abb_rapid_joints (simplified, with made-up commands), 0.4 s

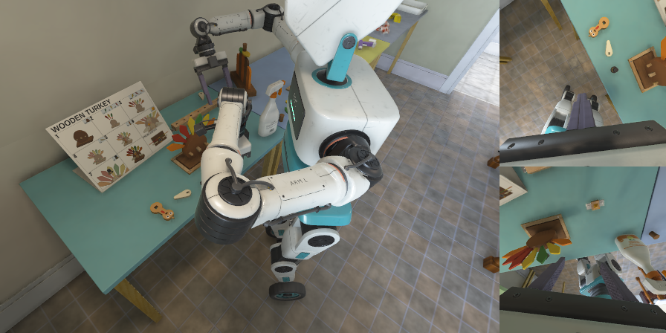R joints 112 67 -113 97 -54 93 91, 374 -300 232, -31 37 -88, -87 -49 10, 87. L joints 107 31 -94 126 -76 85 -57, 317 84 224, 0 0 -100, 50 -87 0, 0. Torso joints 401. Base. Camera 306 578 820, -6 -65 -75, -100 1 7
T_ROB_R: MoveAbsJ [112.5,66.9,-112.6,97.2,-53.7,93.2,90.5], v10, fine, tool0;
T_ROB_R: g_MoveTo 87.3;
T_ROB_L: MoveAbsJ [106.6,31.2,-94.4,125.7,-76.1,85.2,-56.7], v10, fine, tool0;
T_ROB_L: g_MoveTo 0.0;
Set_torso [400.7];
Set_base [0.0,0.0,0.0];

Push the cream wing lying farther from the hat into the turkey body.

T_ROB_R: MoveAbsJ [114.9,73.4,-113.7,85.6,-60.1,101.7,102.0], v300, fine, tool0;
T_ROB_L: MoveAbsJ [106.6,31.1,-94.5,125.7,-76.1,85.2,-56.7], v10, fine, tool0;
T_ROB_L: g_MoveTo 0.4;
Set_base [-0.1,-0.1,0.0];
